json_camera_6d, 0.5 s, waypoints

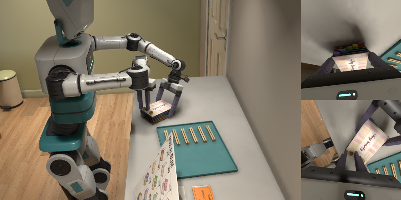R -31 39 1736, 6 87 49, 89 17 -42, 29. L 70 58 1789, -30 93 22, 60 36 -71, 111. Base. Camera 1761, -6 -87 -49
{"right": {"position": [-0.031, 0.039, 1.736], "rotation": [0.447, -0.460, 0.768, 0.893, 0.172, -0.417], "gripper": 0.029}, "left": {"position": [0.070, 0.058, 1.789], "rotation": [0.739, 0.084, 0.669, 0.603, 0.360, -0.712], "gripper": 0.111}, "base": [0.000, 0.000, 0.000]}

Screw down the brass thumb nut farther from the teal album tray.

{"right": {"position": [-0.031, 0.038, 1.736], "rotation": [0.608, -0.418, 0.675, 0.792, 0.254, -0.556], "gripper": 0.000}, "left": {"position": [0.070, 0.058, 1.789], "rotation": [0.745, 0.082, 0.662, 0.596, 0.361, -0.717], "gripper": 0.111}, "base": [0.000, 0.000, 0.000]}
